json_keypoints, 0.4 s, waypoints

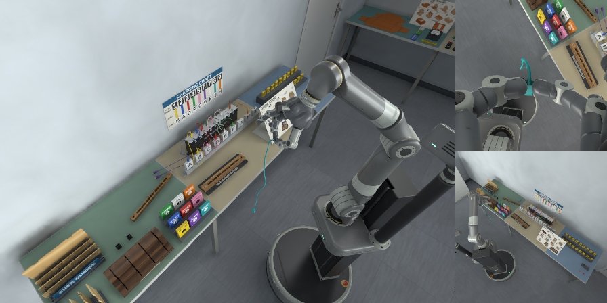R 424 -83 765, 45 3 -89, 12 -99 2, 5, tips 0 -17 159, 30 95 176, 0 11 161, -30 95 177. Base. Camera 684 510 1442, -9 -64 -76, -99 15 0
{"arm": {"points": [369.5, -86.9, 871.7, 422.1, -70.7, 764.3, 425.0, -95.5, 764.9], "thumb": [0.0, -17.1, 158.9], "index": [30.3, 95.0, 176.3], "middle": [0.0, 11.2, 160.9], "ring": [-30.3, 95.0, 176.6]}, "base": [0.0, 0.0, 0.000]}

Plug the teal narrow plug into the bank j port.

{"arm": {"points": [369.3, -86.9, 871.9, 422.3, -73.2, 764.6, 424.6, -93.0, 765.1], "thumb": [0.0, -11.0, 155.0], "index": [30.3, 94.9, 176.4], "middle": [0.0, 2.9, 155.8], "ring": [-30.3, 94.9, 176.7]}, "base": [10.2, -0.2, -0.038]}
